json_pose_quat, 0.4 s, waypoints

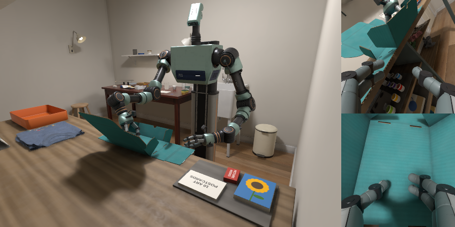R 609 -43 823, 0 56 -83, 98 17 11, 35, tips 0 -26 145, 12 26 146, -12 26 147. L 467 187 793, 71 -69 -14, -55 -41 -73, 50, tips 0 35 145, 12 -32 146, -12 -32 146. Base. Camera 1211 644 1230, -77 -57 -29, -59 80 -2
{"right": {"position": [0.609, -0.043, 0.823], "rotation": [0.183, -0.604, -0.742, -0.225], "gripper": 0.035, "thumb": [0.000, -0.026, 0.145], "index": [0.012, 0.026, 0.146], "middle": [-0.012, 0.026, 0.147]}, "left": {"position": [0.467, 0.187, 0.793], "rotation": [0.018, -0.524, 0.544, -0.656], "gripper": 0.050, "thumb": [0.000, 0.035, 0.145], "index": [0.012, -0.032, 0.146], "middle": [-0.012, -0.032, 0.146]}, "base": [0.000, 0.000, 0.000]}

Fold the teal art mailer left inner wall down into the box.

{"right": {"position": [0.607, -0.044, 0.811], "rotation": [0.185, -0.605, -0.743, -0.219], "gripper": 0.044, "thumb": [0.000, -0.032, 0.147], "middle": [-0.012, 0.030, 0.148]}, "left": {"position": [0.490, 0.217, 0.747], "rotation": [0.151, -0.474, 0.544, -0.676], "index": [0.012, -0.033, 0.146], "middle": [-0.012, -0.033, 0.146]}}
